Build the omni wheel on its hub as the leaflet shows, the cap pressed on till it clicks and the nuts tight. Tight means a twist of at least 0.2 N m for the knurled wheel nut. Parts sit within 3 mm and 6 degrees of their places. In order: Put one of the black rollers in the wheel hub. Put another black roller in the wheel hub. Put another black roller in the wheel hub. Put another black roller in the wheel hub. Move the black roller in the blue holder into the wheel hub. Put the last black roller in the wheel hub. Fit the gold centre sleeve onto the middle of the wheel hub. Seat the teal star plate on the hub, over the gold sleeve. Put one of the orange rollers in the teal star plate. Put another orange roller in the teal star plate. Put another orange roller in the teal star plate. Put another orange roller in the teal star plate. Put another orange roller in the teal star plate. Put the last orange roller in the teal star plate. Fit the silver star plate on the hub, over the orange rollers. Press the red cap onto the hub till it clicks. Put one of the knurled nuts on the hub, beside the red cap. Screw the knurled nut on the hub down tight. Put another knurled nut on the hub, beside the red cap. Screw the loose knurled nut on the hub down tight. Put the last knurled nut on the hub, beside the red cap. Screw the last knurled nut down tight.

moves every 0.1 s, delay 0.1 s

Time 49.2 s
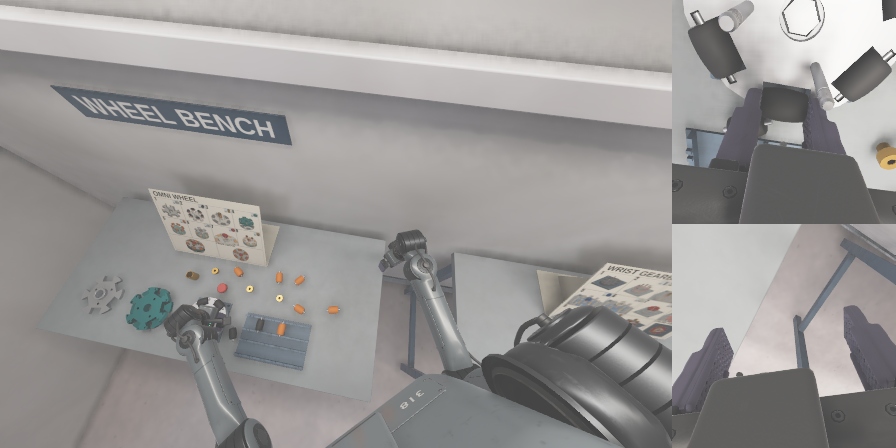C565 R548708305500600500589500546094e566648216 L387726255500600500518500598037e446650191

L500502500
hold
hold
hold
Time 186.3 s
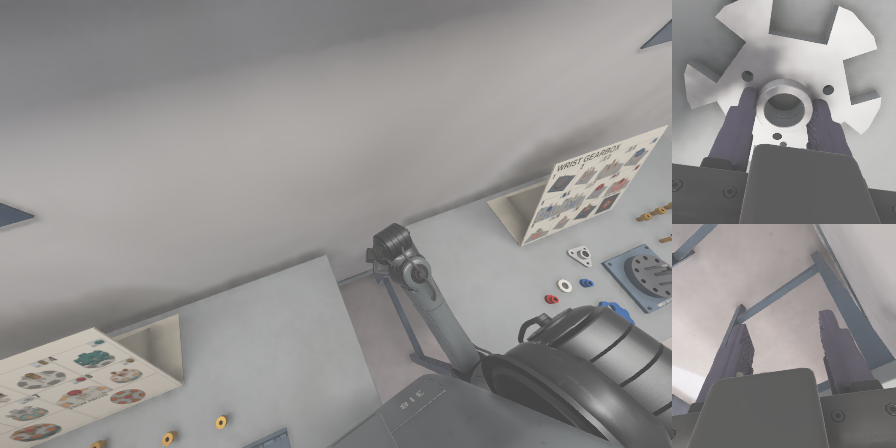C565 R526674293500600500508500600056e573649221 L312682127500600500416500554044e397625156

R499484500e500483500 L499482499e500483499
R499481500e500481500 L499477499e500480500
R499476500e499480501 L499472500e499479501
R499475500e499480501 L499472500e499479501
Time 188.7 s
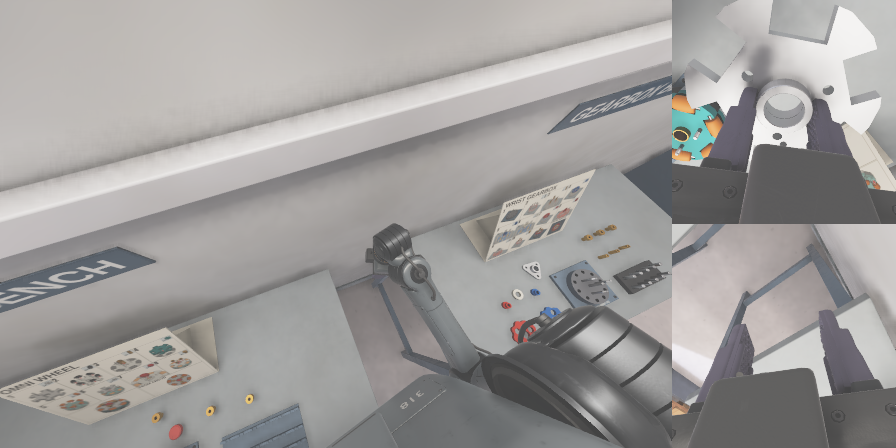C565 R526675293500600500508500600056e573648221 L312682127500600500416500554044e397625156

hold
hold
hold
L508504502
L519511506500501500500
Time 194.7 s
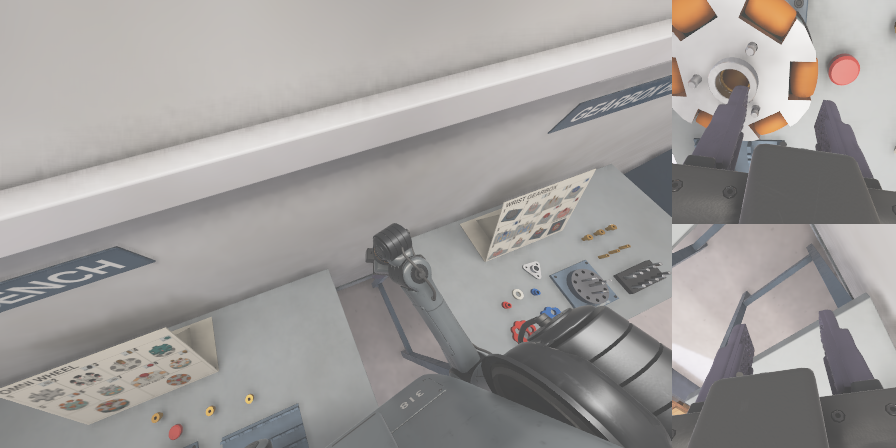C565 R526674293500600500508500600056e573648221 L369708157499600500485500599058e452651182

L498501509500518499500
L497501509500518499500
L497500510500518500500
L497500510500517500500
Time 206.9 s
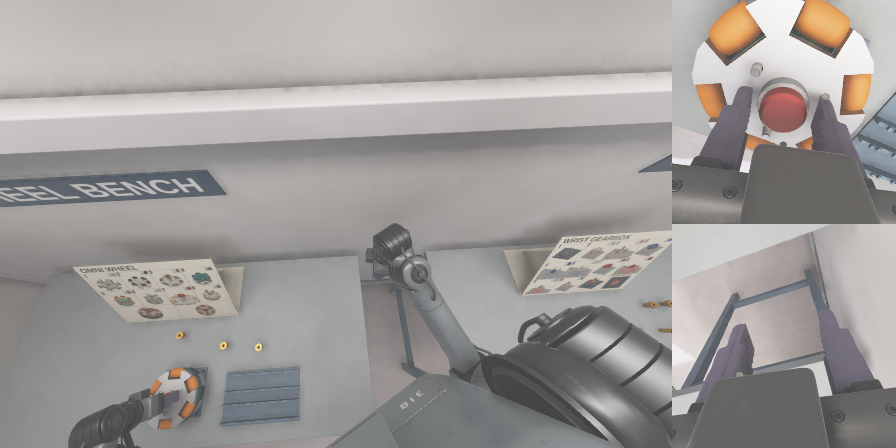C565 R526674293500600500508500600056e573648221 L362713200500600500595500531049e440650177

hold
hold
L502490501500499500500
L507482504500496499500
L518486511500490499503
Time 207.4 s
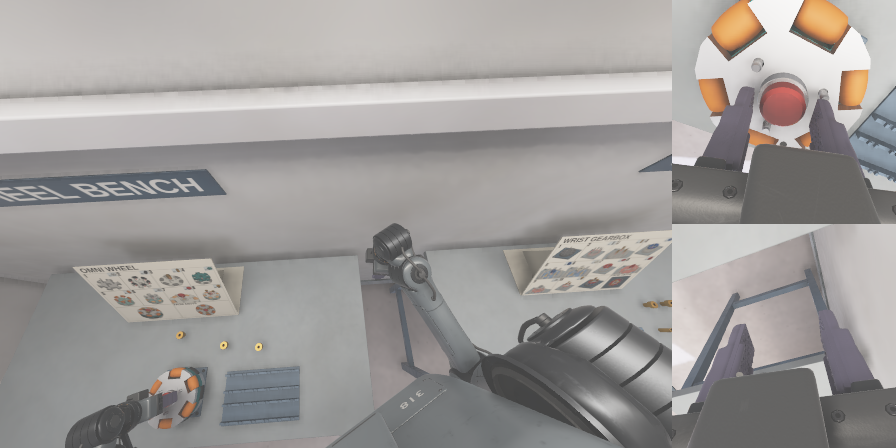C565 R526674293500600500508500600056e573648221 L363710200500600500595500532048e441650180

L528493515499485500500
L534500517499483500500
L534504518500482500500
L533506518500482500494
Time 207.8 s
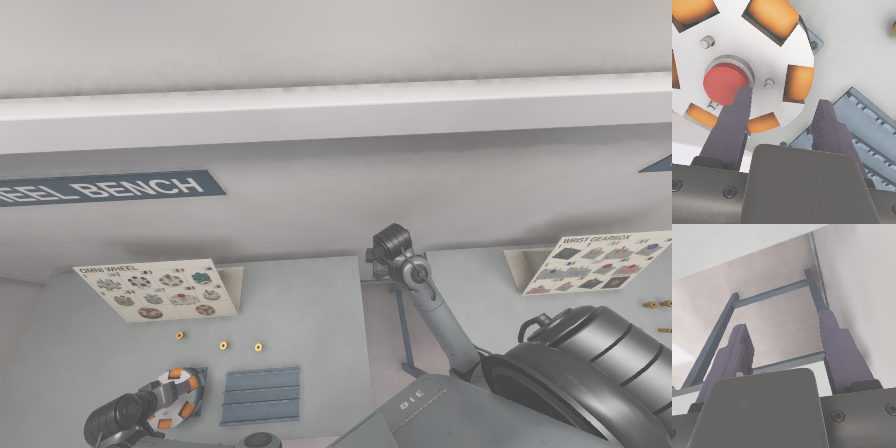C565 R526674293501600500508500600056e573648221 L375708207500600500585500553051e453651185

L534508518500482499500
L534509518500482499500
L533510519501483500505
L533511518501483500500
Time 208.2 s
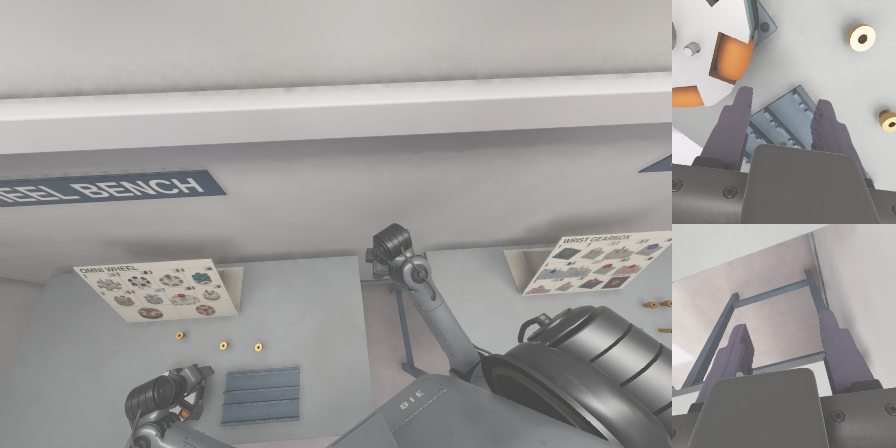C565 R526674293500600500508500600056e573648221 L390711215500600499567500574045e464650178

L533511518500482500500
L533511519500482500500
L533511518501482500500
L534511518501482500500
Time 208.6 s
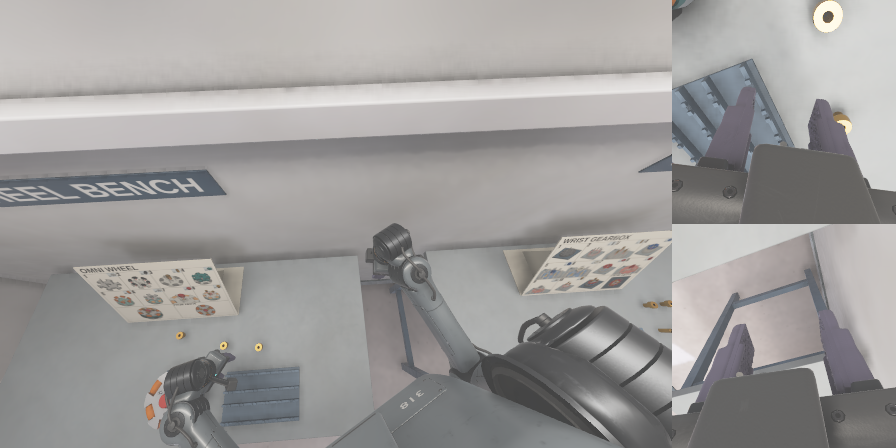C565 R526674293500600500508500600056e573648221 L405716223500600499545501590046e468649166

L534511518500482500500
L533511518500483500500
L530511517501484500500
L523511512501487500500
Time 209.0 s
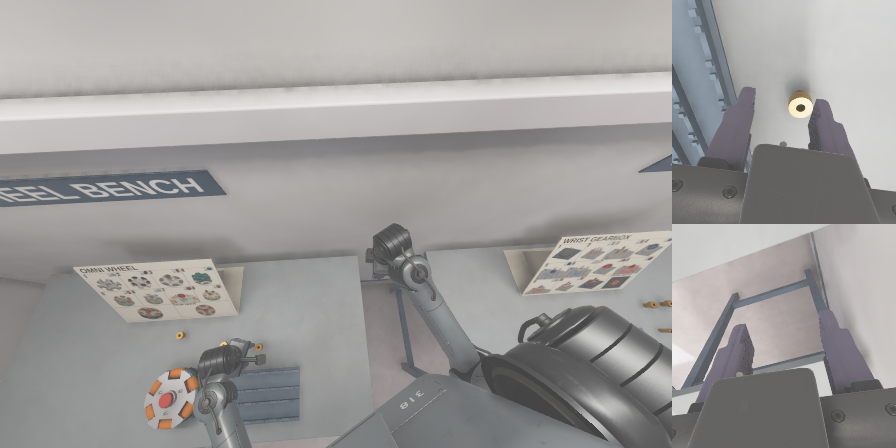C565 R526674293500600500508500600056e573648221 L419721230500600499519501598046e465647157

L515511508500492500500
L508507504500496500500
hold
hold
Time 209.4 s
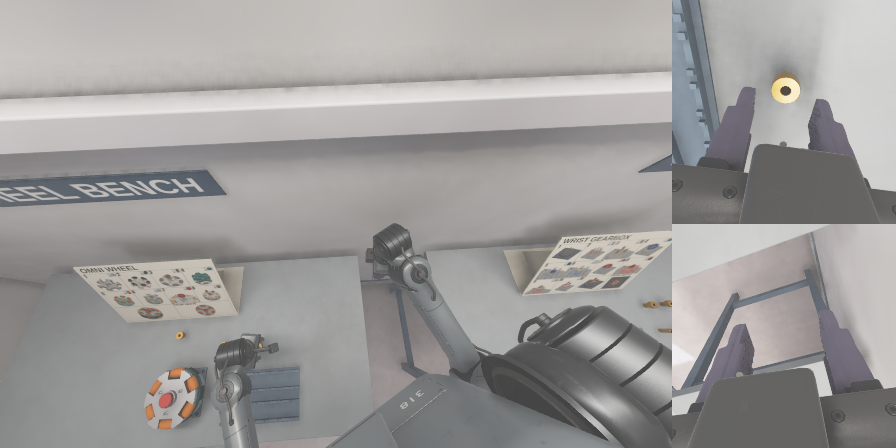C565 R526674293500600500508500600056e573648221 L425725233500600500508500600046e462647154

hold
L500508501e495501501
L500515501e492501502
L499516501501500499500e492501502
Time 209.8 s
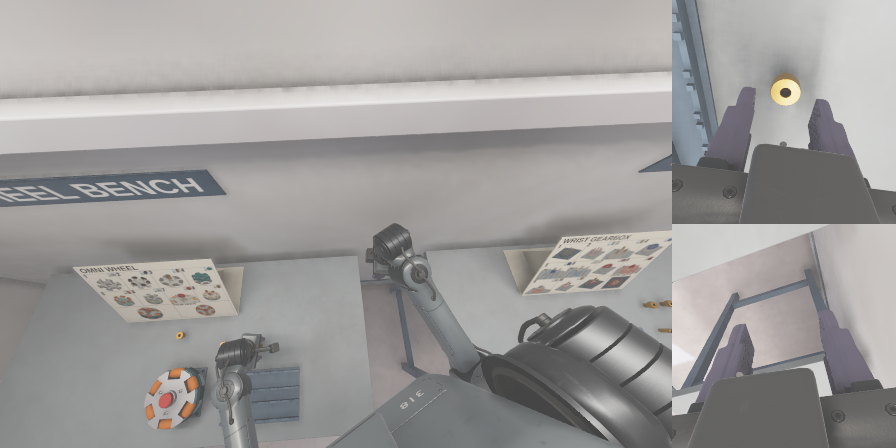C565 R526674293500600500508500600056e573648221 L425726233500600500508500600046e461647155

L500514500e494501502
L500509499e497500501
hold
hold
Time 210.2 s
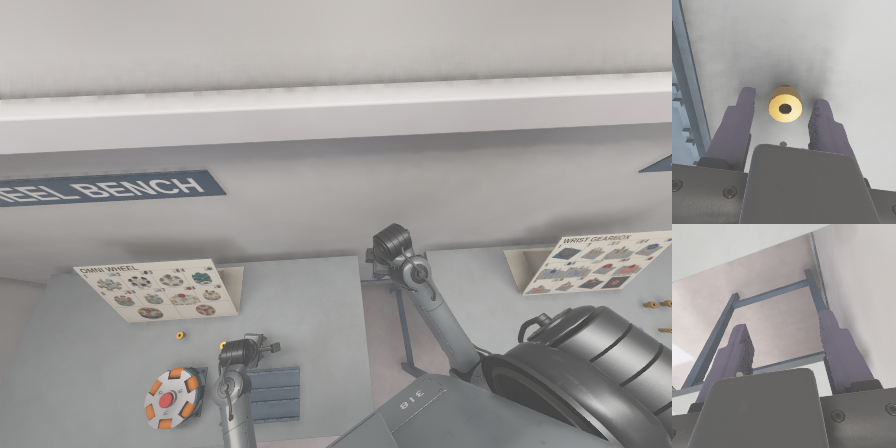C565 R526674293500600500508500600056e573648221 L425732233501600500508499600046e459648155

L500500500500500500468
hold
hold
hold
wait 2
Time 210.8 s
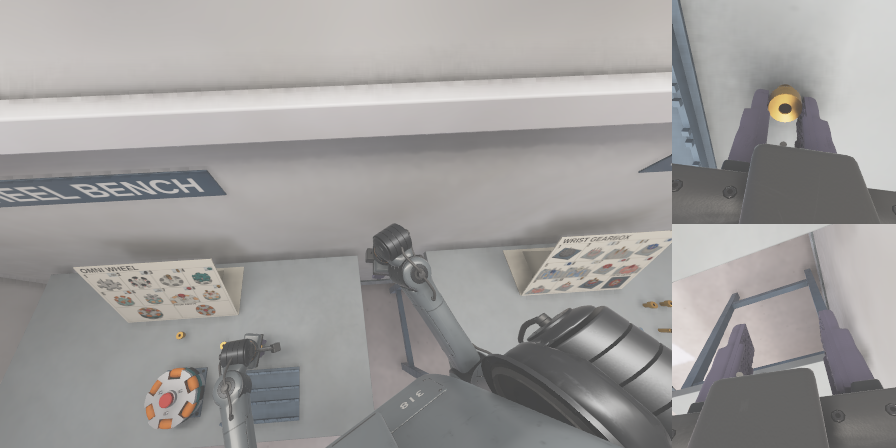C565 R526674293500600500508500600056e573648221 L425732233501600501508499600026e459648155

hold
hold
L497489499500499501500
L493479497499497501500
L482478492499491501500
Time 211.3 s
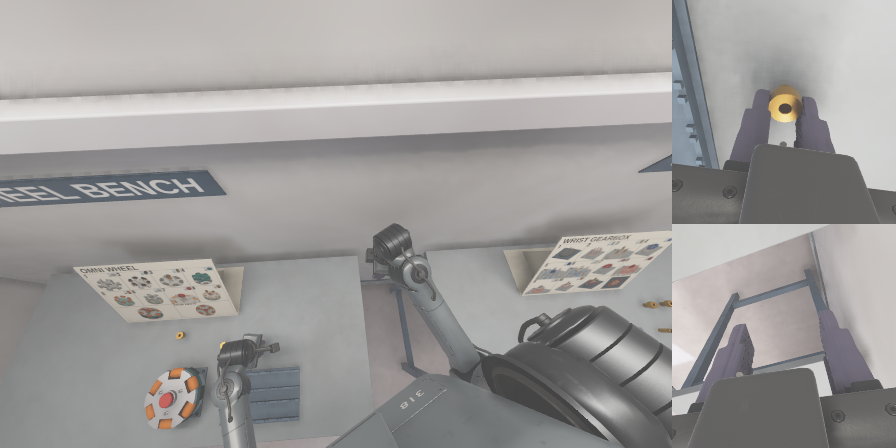C565 R526674293500600500508500600056e573648221 L424729233500600501507499600024e459648155

L473481487500485500500
L468482483500482500500
L467484483500481500500
L466484484500481500500
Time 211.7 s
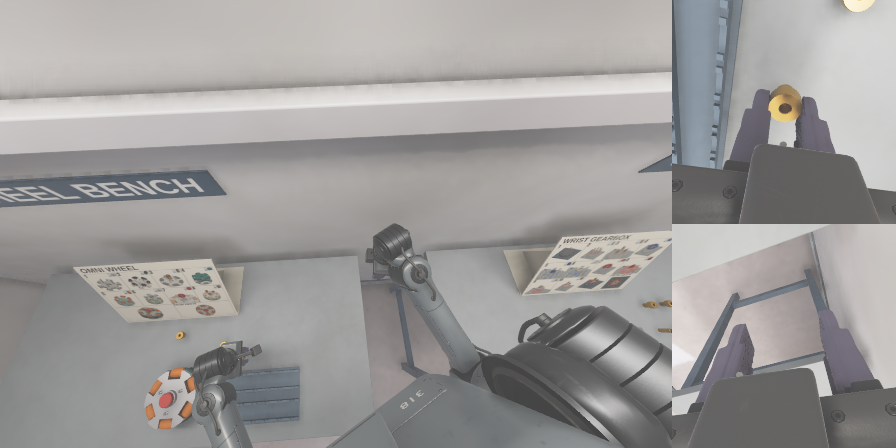C565 R526674293500600500508500600056e573648221 L413721227500600500484500599024e467647158

L466484484500482501500
L466484483499482501500
L466484483499481500500
L467484484500481500500
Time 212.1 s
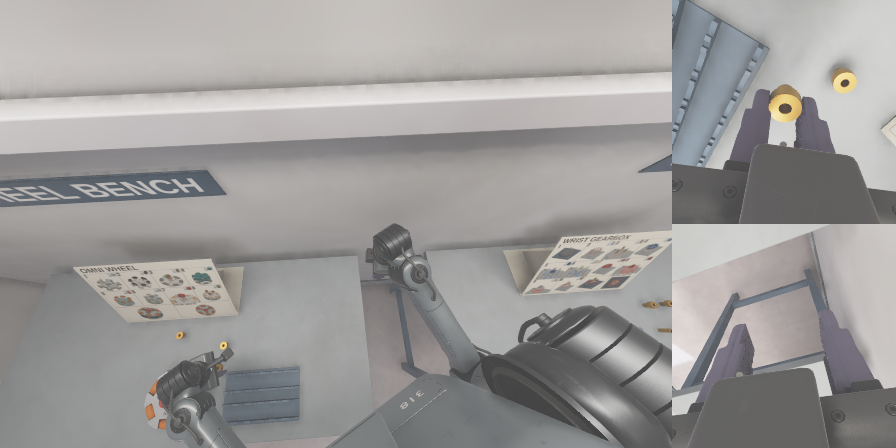C565 R526674293500600500508500600056e573648221 L399715221500600500460500592024e470649166

L467485484500482500500
L466487483500482500500
L466488483499482501500
L467491483499482501500
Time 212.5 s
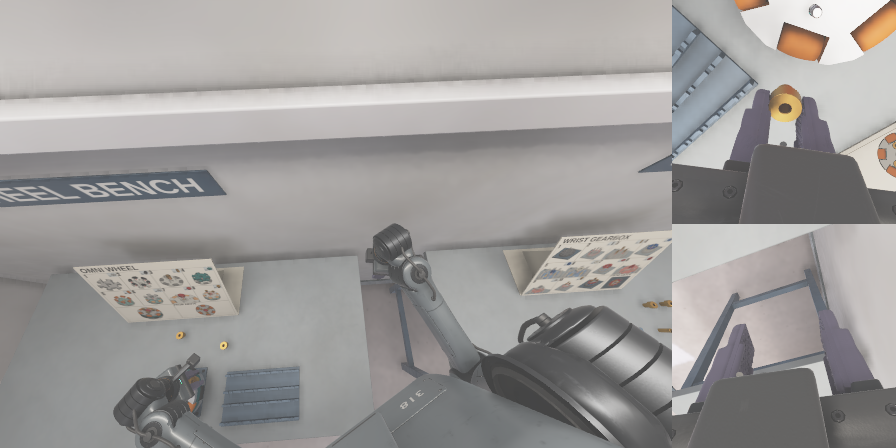C565 R526674293500600500508500600056e573648221 L383708213500600501433500574024e466650175

L469495484500483500500
L478503490500488500500
L487511494500493501500
L495510496
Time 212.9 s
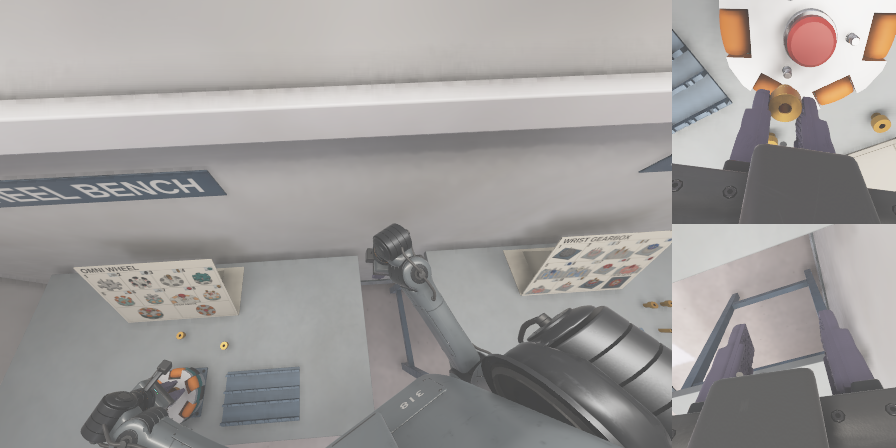C565 R526674293500600500508500600056e573648221 L371707207500600500419500558024e458651178

L498503499500499500500
hold
hold
L501500500
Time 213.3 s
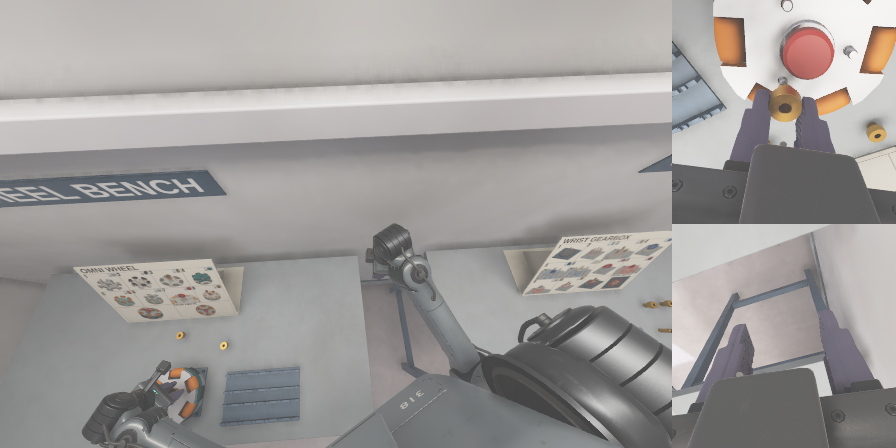C565 R526674293500600500508500600056e573648221 L370709207500600500418500557024e456651178

hold
hold
L501502499
L501504498501500499500
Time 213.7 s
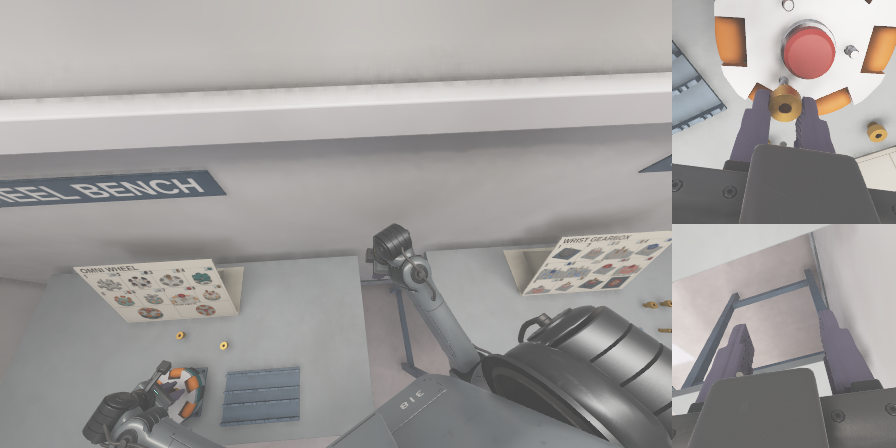C565 R526674293500600500508500600056e573648221 L370709207500600500418500557024e456651178

L501505499
L500505500501500500500
L500506500
L501507500
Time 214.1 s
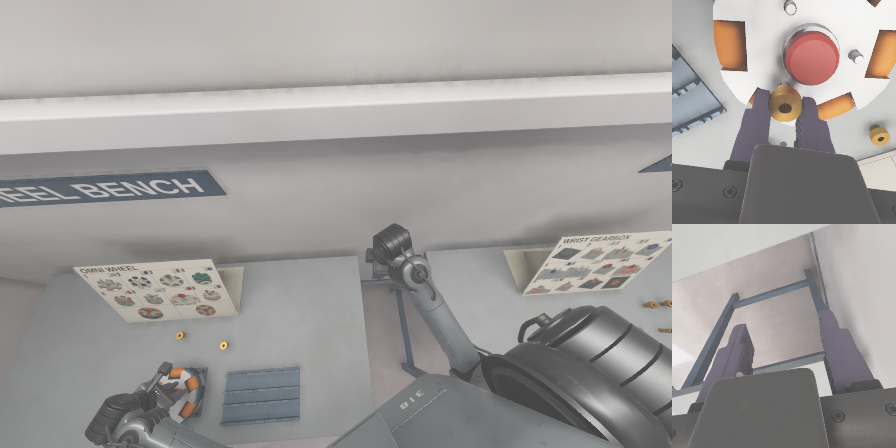C565 R526674293500600500508500600056e573648221 L371711206500600501418499557024e457651179

hold
L501502500
L501501500
hold
L501501500500501500500
L502501500500507500500
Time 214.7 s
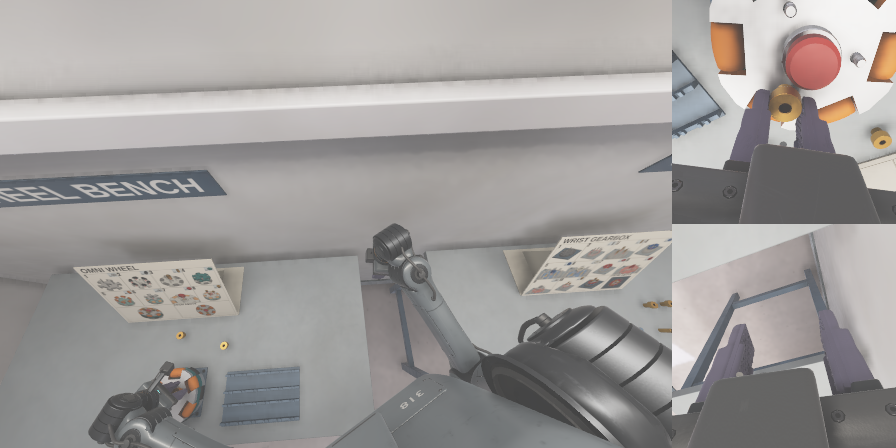C565 R526674293500600500508500600056e573648221 L371713206500600501418499557024e457651179

L502501500500514500500
L502501499500517500500
L502501499500517500500
L502501499500517500500
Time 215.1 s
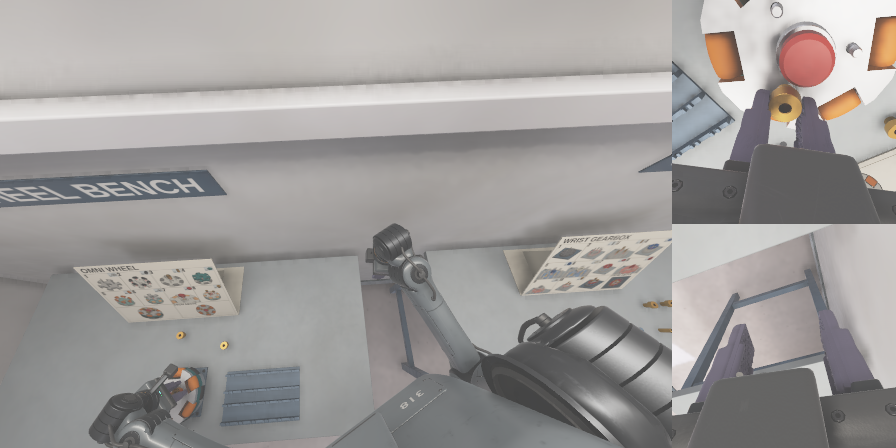C565 R526674293500600500508500600056e573648221 L371713206500600501429499570024e457651179

L502501500500516500515
L502501500500510500504
hold
hold
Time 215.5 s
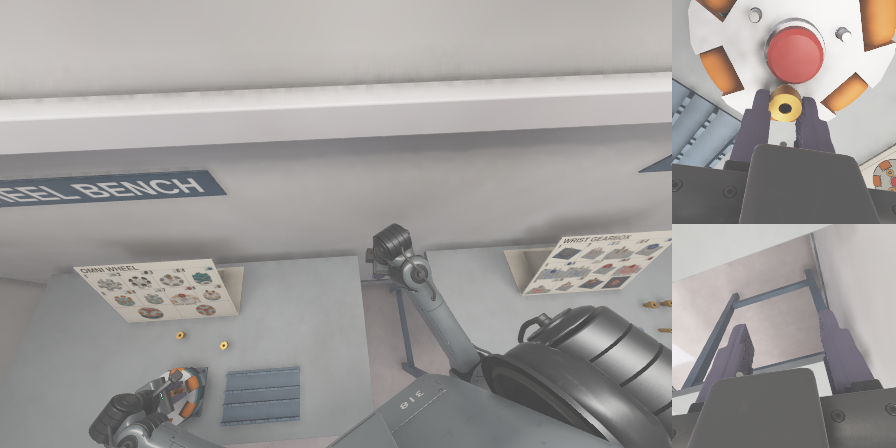C565 R526674293500600500508500600056e573648221 L371713206500600501445499584024e457651179

hold
hold
L499499500500500500500
hold
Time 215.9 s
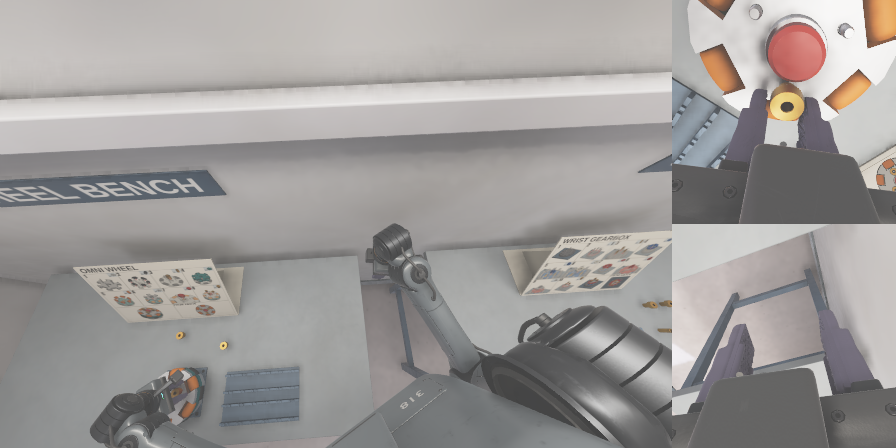C565 R526674293500600500508500600056e573648221 L372713206501600501446499584028e457651179

hold
hold
L500500503
L499500505499500501500
L492500499
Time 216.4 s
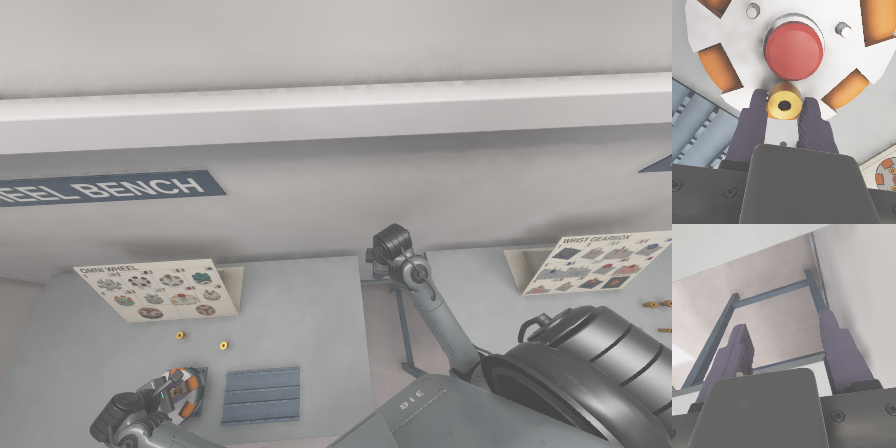C565 R526674293500600500508500600056e573648221 L372713207501600501446500584029e457651179

L485499493
L489499491
L499499492
L512500500
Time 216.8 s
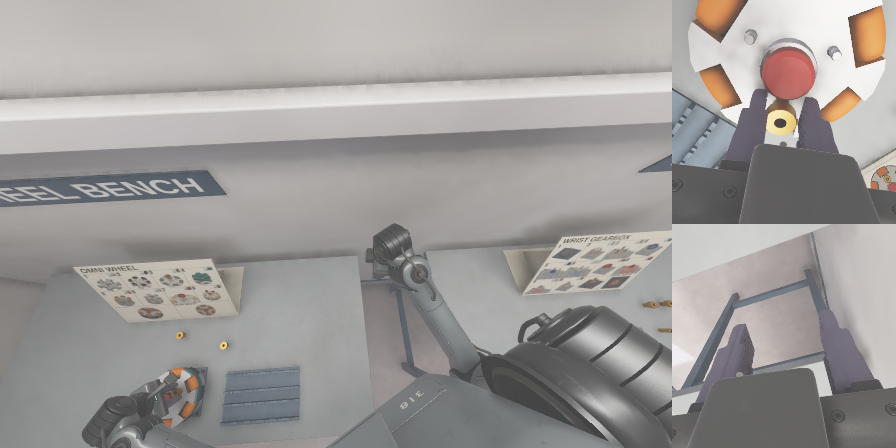C565 R526674293500600500508500600056e573648221 L368713204500600500446500584028e454651179

L517501508
L512501510
L501501507
L488500499
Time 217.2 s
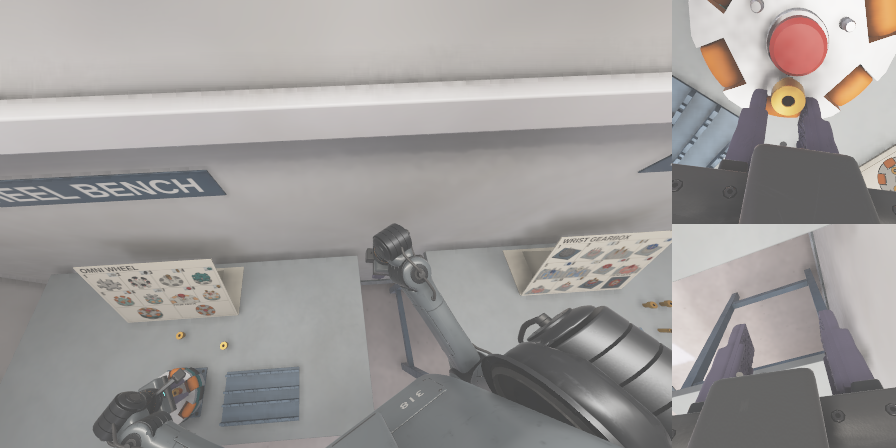C565 R526674293501600500508500600056e573648221 L373713207500600500446500584028e458651177

L483499492
L489499490
L499499492
L511500500
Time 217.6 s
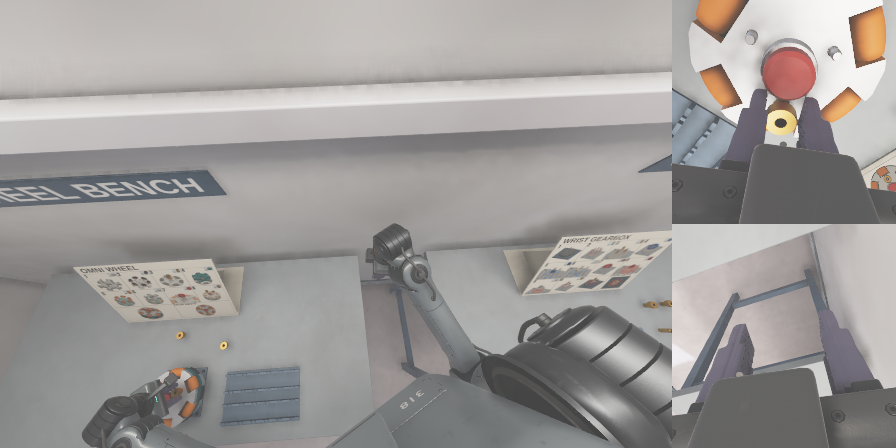C565 R526674293500600500508500600056e573648221 L368713204500600500446500584028e454651179

L517501508
L512501510
L501501508
L488500500
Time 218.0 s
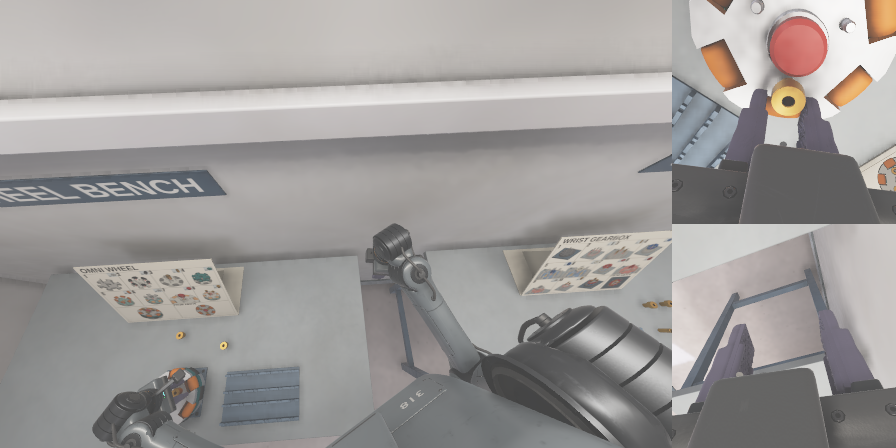C565 R526674293500600500508500600056e573648221 L372713206500600500446500584028e458651177

L483499492
L489499490
L499499492
L511500500
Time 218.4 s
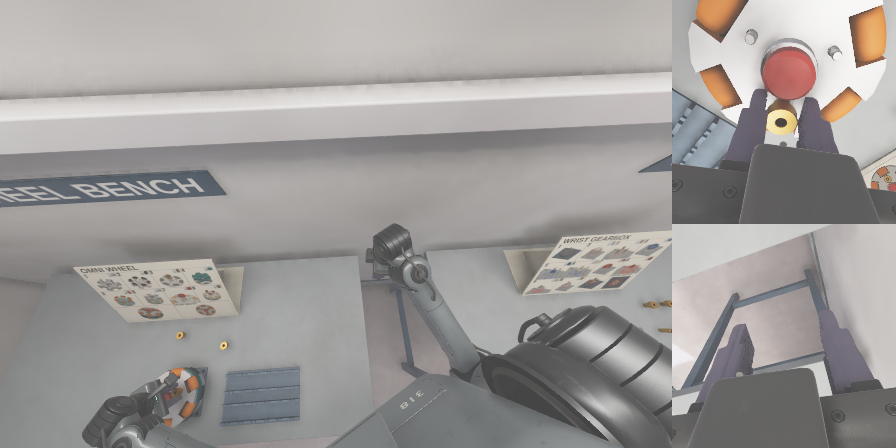C565 R526674293500600500508500600056e573648221 L368713204500600500446500584028e454651178

L517500508
L512501510
L501501507
L488500500
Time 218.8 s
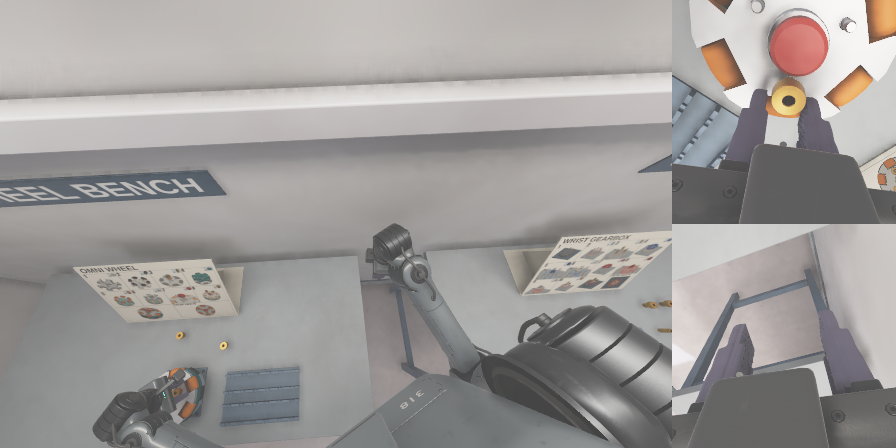C565 R526674293500600500508500600056e573648221 L373713206500600500446500584028e458651177

L483499492
L489499490
L499499492
L512500500
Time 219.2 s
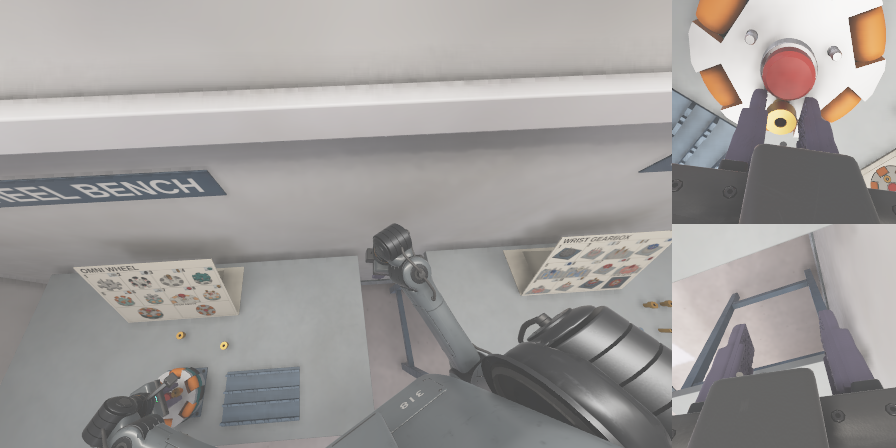C565 R526674293500600500508500600056e573648221 L368713204500600500446500584028e454651178

L517501508
L512501510
L501501508
L488500500
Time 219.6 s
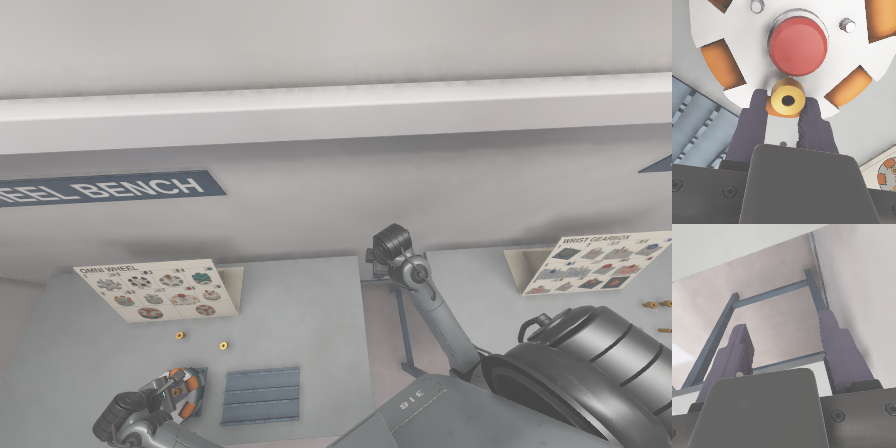C565 R526674293500600500508500600056e573648221 L372713207500600500446500584028e458651177

L483499492
L488499490
L499499492
L511500500
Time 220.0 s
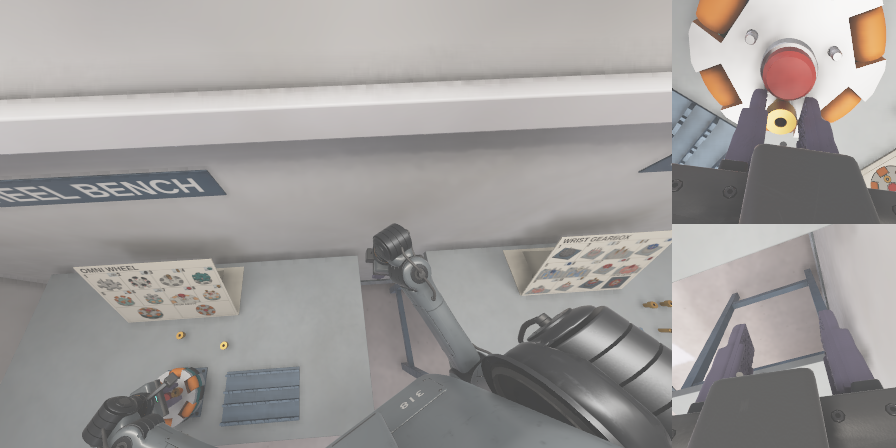C565 R526674293500600500508500600056e573648221 L368713204500600500446500584028e454651178

L517501508
L512501510
L501501507
L488500500
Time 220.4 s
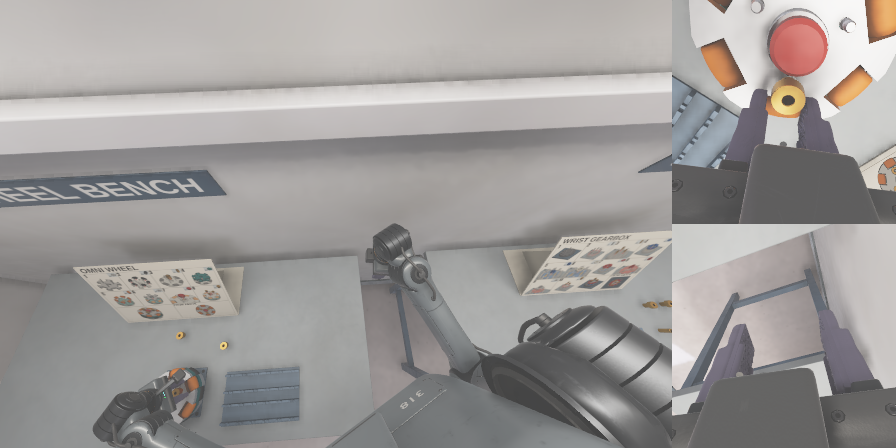C565 R526674293500600500508500600056e573648221 L373713206500600500446500584028e458651177

L483499492
L488499490
L499499492
L512500500
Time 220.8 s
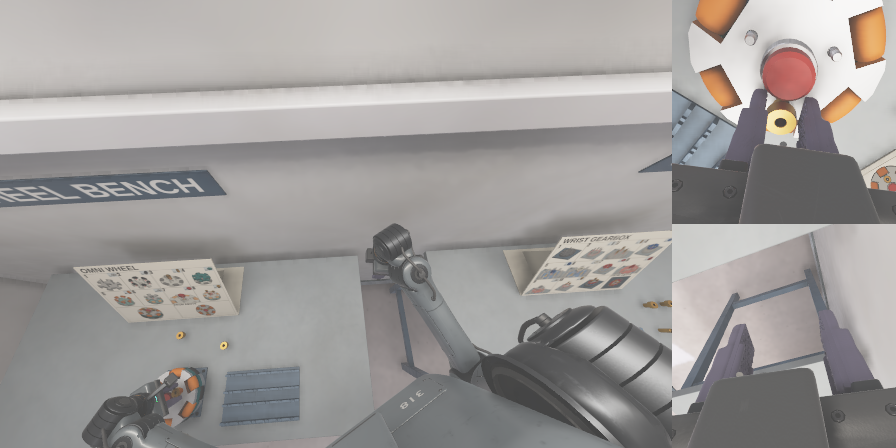C565 R526674293500600500508500600056e573648221 L368713204500600500446500584028e454651178

L518500508
L512501510
L501501507
L488500500
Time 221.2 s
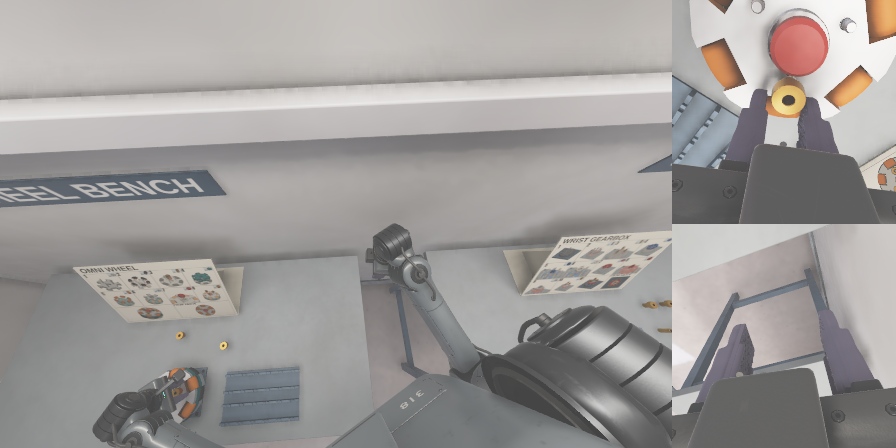C565 R526674293501600500508500600056e573648221 L372713206500600500446500584028e458651177

L483499492
L488499490
L499499492
L512500501
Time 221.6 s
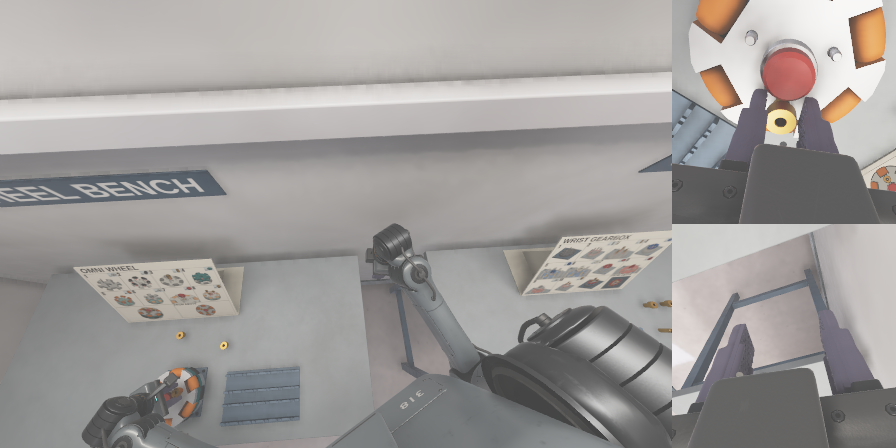C565 R526674293500600500508500600056e573648221 L368713204500600500446500584028e454651178

L518501508
L511501507
L500501502
hold
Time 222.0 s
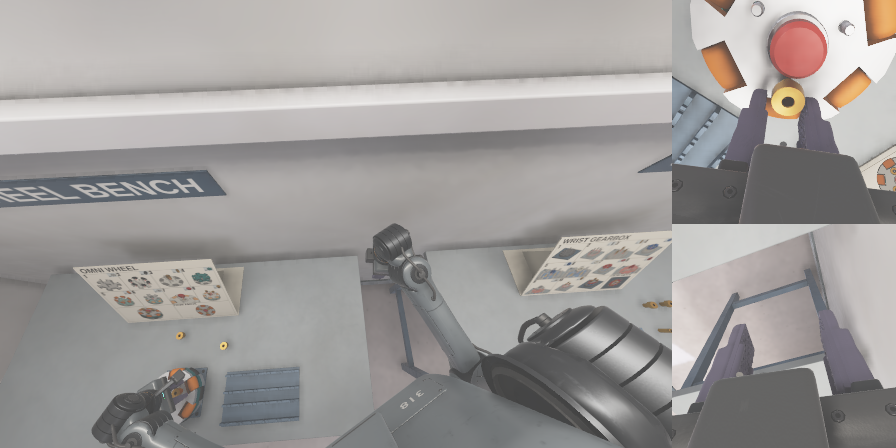C565 R526674293500600500508500600056e573648221 L372713206500600500446499584028e458651177

L498500500
hold
hold
hold
L501500504
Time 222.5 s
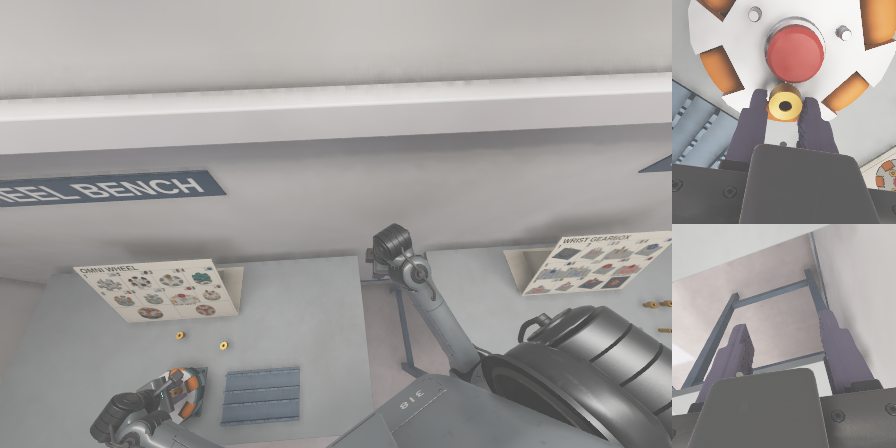C565 R526674293500600500508500600056e573648221 L371713206500600500446500584028e457651178

L500500505499501500500
L493500499
L485499493
L489499491501500500500
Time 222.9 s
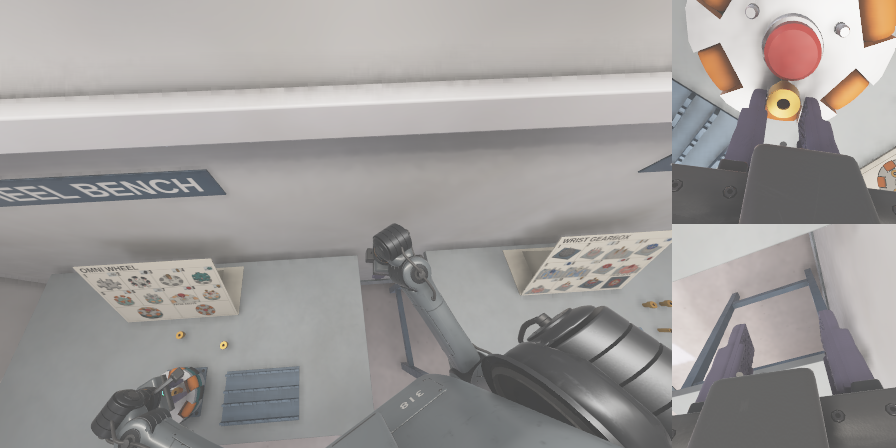C565 R526674293501600500508500600056e573648221 L371713206500600499446501584029e455651177

L499499493
L512500501
L517500508
L512501510
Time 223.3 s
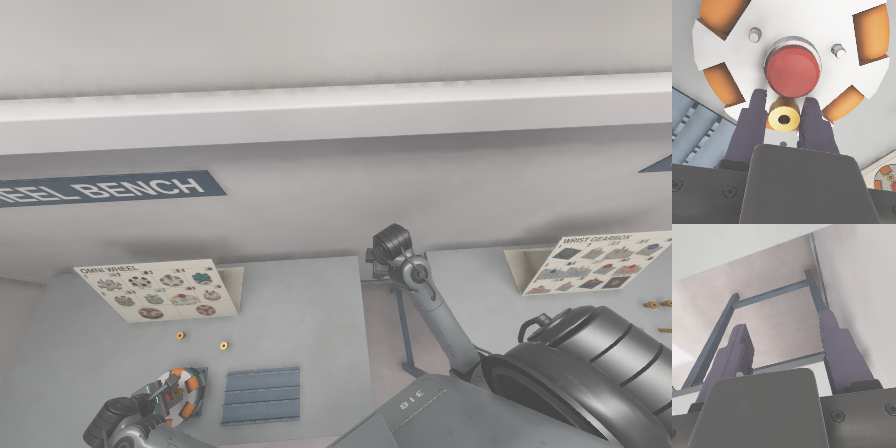C565 R526674293500600500508500600056e573648221 L369713204500600500446500584029e456651178

L501501507
L488500499
L482499492
L488499490
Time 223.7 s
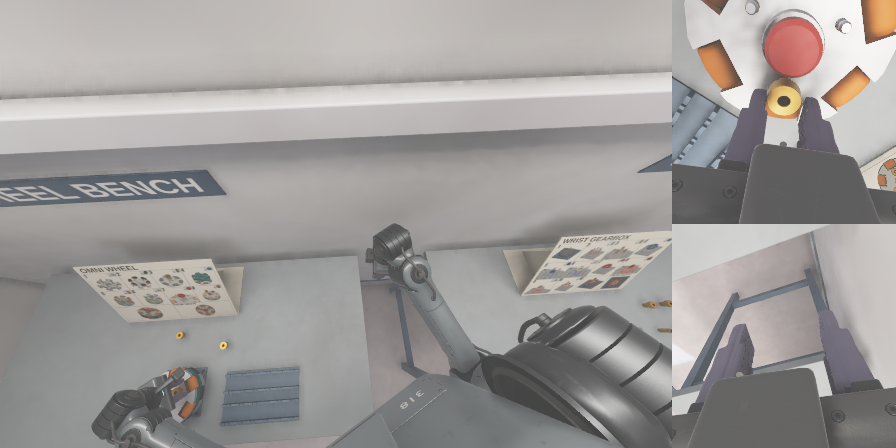C565 R526674293501600500508500600056e573648221 L371713206501600500446501584029e456651178

L499499492
L512500500
L518500508
L512501510
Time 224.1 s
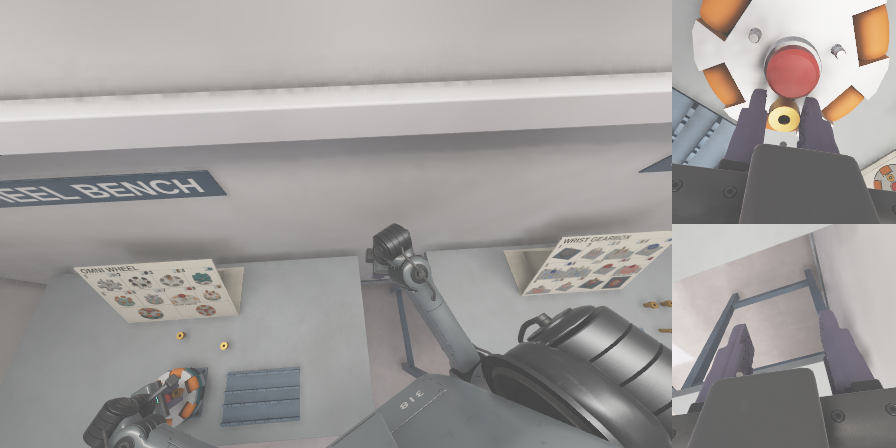C565 R526674293500600500508500600056e573648221 L370713204500600500446500584029e456651178

L500501507
L488500500
L483499492
L488499490
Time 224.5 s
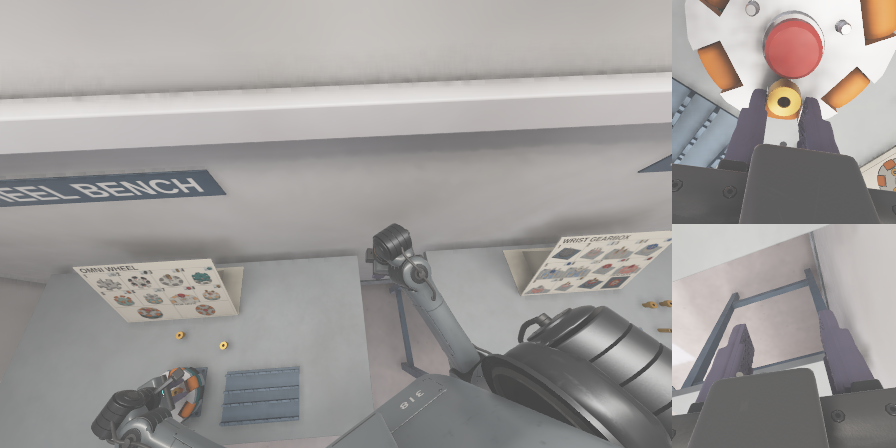C565 R526674293501600500508500600056e573648221 L371713206501600500446501584029e456651178

L499499493
L512500500
L518500508
L512501510
